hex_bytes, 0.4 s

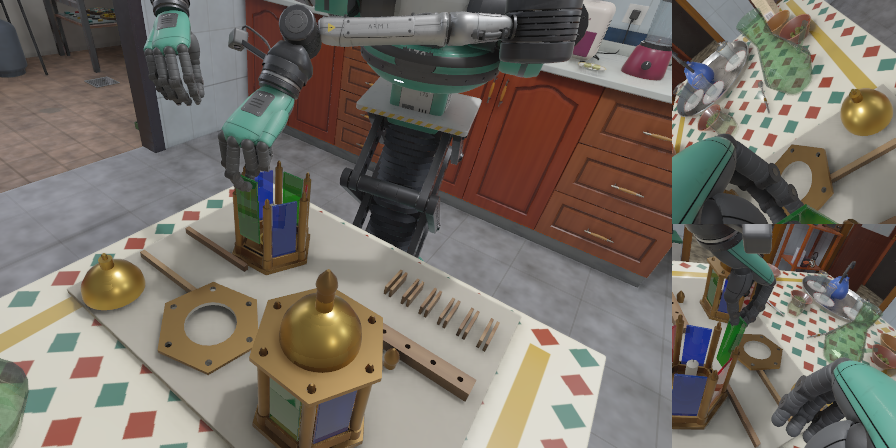R -226 270 721, 25 96 -9, 3 -10 -99, 30, tips 15 24 124, 21 69 126, 4 69 125, -12 70 122, -28 72 109. L -105 322 527, -1 100 1, 52 0 85, 0, tips 15 -40 124, 24 -53 125, 6 -54 125, -10 -42 56, -22 -42 51. Base. Camera 515, 6 60 80, 99 -10 0

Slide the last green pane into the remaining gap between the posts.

800800800800800800B0A8008008008008008008008008008008008008008008008008058E5800800800FFF800800800800800800800800800800800800800800800800800800
